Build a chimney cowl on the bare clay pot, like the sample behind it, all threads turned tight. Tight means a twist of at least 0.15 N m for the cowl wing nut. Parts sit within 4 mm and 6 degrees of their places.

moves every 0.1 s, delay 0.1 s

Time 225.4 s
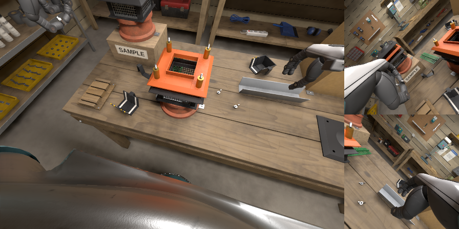C561 R592578323499600507516494599041t515519624i523575626m507575625e629522236 L430551342504599510465511407003t518467607i519443607m506456564e377555285

R549514480498504500500e507517464
R549513480499504499500e505516466
R549514480499503499500
R549515480498503500500
R548514480498503500500
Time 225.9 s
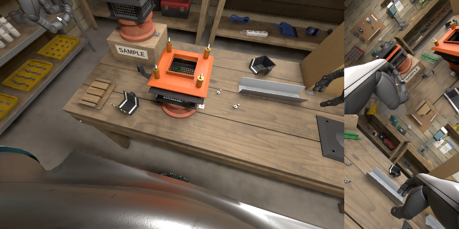C561 R618586312499600504522496597041t515519624i523575626m507575625e632531217 L430551343504599510465511407003t518467607i519443607m506456564e377555285

R548513480498504500500
R549514480499504500500
R549514480499503500500
R549514480498503499500
R549514480498504499500
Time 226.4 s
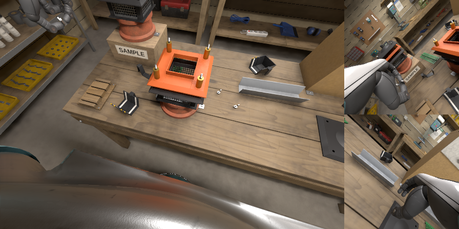C561 R644593301499600501528499596041t515519624i523575626m507575625e632537206 L430551342504599510465511407003t518467607i519443607m506456564e376555285

R548514480499504500500
R548514480499503500500
R546514481498503499500
R534515486
R520516492
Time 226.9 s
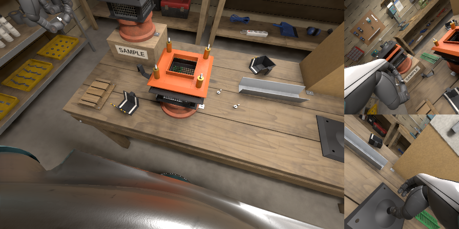C561 R669600291499600499534502594041t515519624i523575626m507575625e632538205 L430551342503599510465511407003t518467607i519443607m506456564e376555285

R508510497500501500500
hold
R500500500
hold
R500503500t500503500i500496500m500497500
R501516501t500506500i500494500m500495500
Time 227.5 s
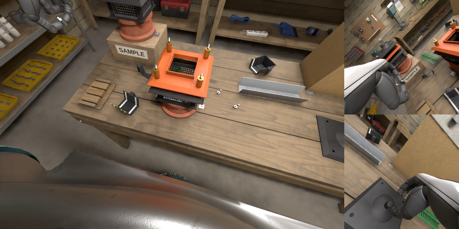C561 R673604290499600498535502594041t515519624i523575626m507575625e632538207 L430551342503599510465511407003t518467607i519443607m506456564e377555285

R502529501i500494500
R501532501t500505500i500494500m500495500
R500526500t500504500i500494500m500495500
R500518500t500504500i500494500m500495500
R500512500t500504500i500494500m500495500
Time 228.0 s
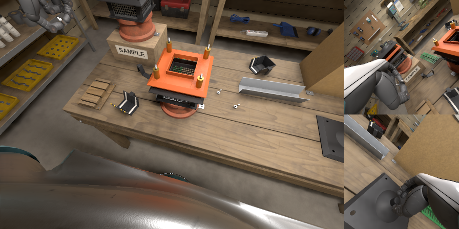C561 R673616290499600498535502594027t515526624i523566626m507568625e632539211 L430551342503599510465510407003t518467607i519443607m506456564e376555285

R500506500t500504500i500494500m500495500
R500502500t500504500i500493499m500495500
Rt499500500i500499499m500495500
Rt500499500m500495500
Rm500497500
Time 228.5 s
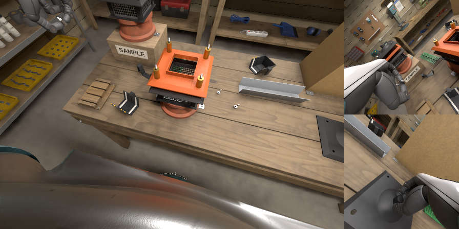C561 R673619290499600499535502594017t515529625i524561626m507561625e632540213 L430551342503599510465511407003t518467607i519443607m506456564e377555285

Rt501508498i499494499m500498499
R499497500t501514497i499492499m499497498
R496482501t501515496i499492498m499496497
R489465504
R474461508t501514496i498490497m500495498
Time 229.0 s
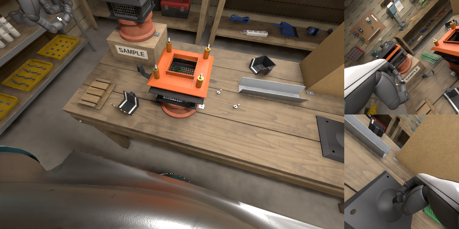C561 R672617290499600498535502594014t515531624i524561626m506559625e632539211 L430551342503599510465510407003t518467607i519443607m506456564e376555285

R460467511500499500500t502515495i498489496
R453472514t502517495i498488496m500494498
R452473514500499500500
R452474514m500494497
R452474514
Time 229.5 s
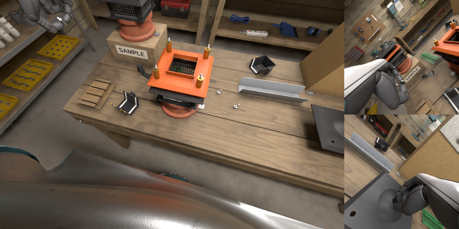C561 R653600296500600498534502594013t515531624i525560626m506558625e631538204 L430551342503599510465510407003t518467607i519443607m506456564e376555285

R451474514500499501500
R451474514
R452474514
R453473514500499500500
R453472514e501485525 Le500499500
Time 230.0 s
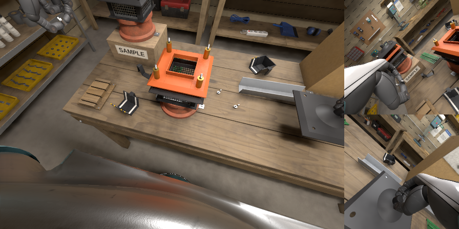C561 R627587303500600498533502594013t515531624i525560626m506558625e632536208 L430551342503599510465510407003t518467607i519443607m506456564e376555285

R453472515e501481528
R453472515500499500500e498480532
R453473514e496480534
R453473514500499501500e493478536
R452474514e489476539
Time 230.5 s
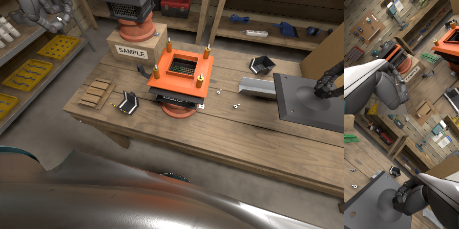C561 R602573310500600498531501595013t515531624i525560626m506558625e631527224 L430551342503599510465510407003t518467607i519443607m506456564e376555285

R451475514e486474539
R451475514500499500500t503517495i497488496e482474540
R451476514e479475539
R451477514e475475538
R450479514500499500500e472477537
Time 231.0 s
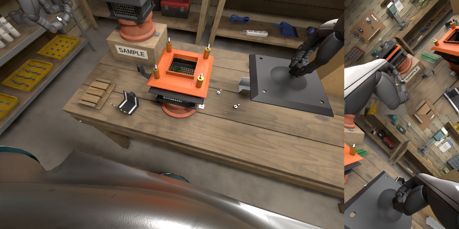C561 R576560318500600498530502595013t515531624i525560626m506558625e623513245 L430551342503599510465510407003t518467607i519443607m506456564e376555285

R449480515e468478536
R449482515e464478534
R449484515500499500500e462482532 Lt500497498i500502499
R448486515e460485530
R447488516e458488528
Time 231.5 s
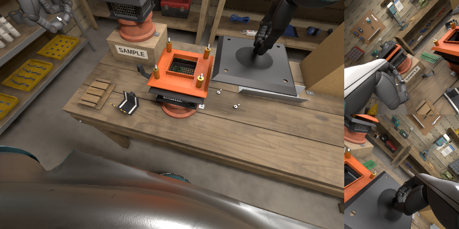C561 R549550325500600498529502596013t515531624i525560626m506558625e605502264 L430551342503599510465510407003t518467606i519443607m506456564e376555285

R447489516501499501500e455489525
R447491516e454493523
R447493516e451496521
R449495516500499500500e452498517
R459500513t503517494i497487495m500495498e461502513
